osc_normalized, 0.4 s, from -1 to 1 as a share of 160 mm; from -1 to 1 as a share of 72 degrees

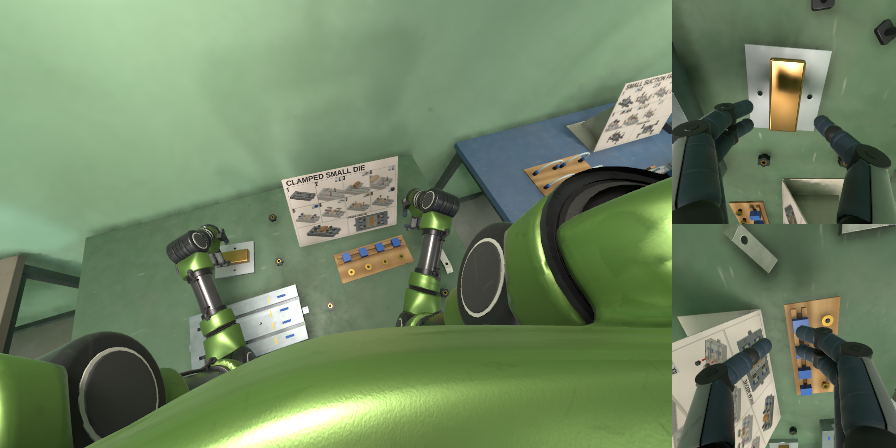R 410 -369 152, -1 0 -100, -100 0 1, 26, tips 0 -22 145, 12 21 147, -12 21 146. L 472 299 109, -1 0 -100, 99 -11 -1, 67, tips 0 43 146, 12 -41 147, -12 -42 147. Base. Camera 93 -16 938, 42 -11 -90, -25 -97 0

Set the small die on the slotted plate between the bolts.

[-0.005, 0.007, -0.002, 0.002, -0.004, 0.000, 0.58, 0.000, 0.000, 0.000, 0.000, 0.000, 0.000, 0.000, 0.000, 0.000, -0.001, 0.000, -0.004, 0.003, -0.001, 0.003, -0.07, 0.000, 0.000, 0.000, 0.000, 0.000, 0.000, 0.000, 0.000, 0.000, 0.000, 0.000, 0.000]
